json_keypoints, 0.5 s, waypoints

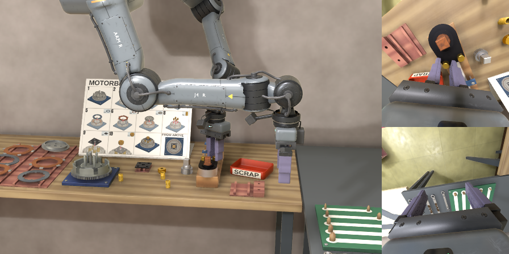R 505 -244 217, 0 0 -100, 0 100 0, 94. L 301 213 89, 0 0 -100, -79 62 0, 24. Base. Camera 425 -1711 775, -10 95 -29, 99 11 0
{"right": {"points": [505.4, -243.6, 337.1, 505.4, -300.6, 217.1, 505.4, -186.6, 217.0]}, "left": {"points": [300.5, 213.3, 208.5, 283.3, 227.0, 88.5, 318.0, 199.7, 88.5]}, "base": [0.0, 0.0, 0.000]}

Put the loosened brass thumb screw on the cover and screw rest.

{"right": {"points": [505.0, -243.4, 336.9, 505.0, -300.4, 216.9, 505.0, -186.4, 216.9]}, "left": {"points": [299.9, 213.6, 208.4, 291.9, 219.9, 88.4, 307.8, 207.5, 88.4]}, "base": [-0.1, 0.1, 0.000]}
